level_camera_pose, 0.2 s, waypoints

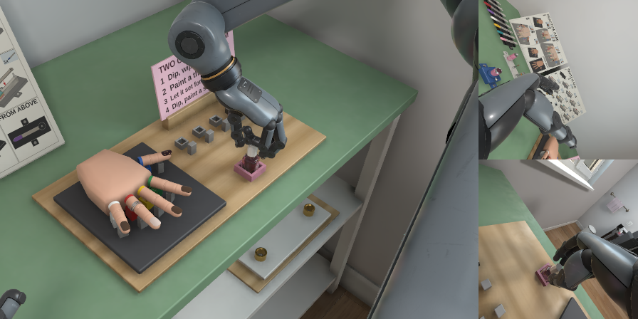R 76 629 699, -1 100 0, 96 1 -28, 28, tips 17 25 124, 26 69 125, 6 69 125, -13 40 67. L -212 435 251, 1 -15 99, 96 -28 -5, 96, tips 17 13 122, 29 -106 123, 6 -107 125, -18 -107 121. Base. Camera 702, 6 69 72, 100 -8 0
R519657425499600500596501472028t500500500i500500500m500500500r500500500 L447609313501485599596472495096t500500500i500500500m500500500r500500500 B500500500

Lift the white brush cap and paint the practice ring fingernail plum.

R520658425499600499574500433028
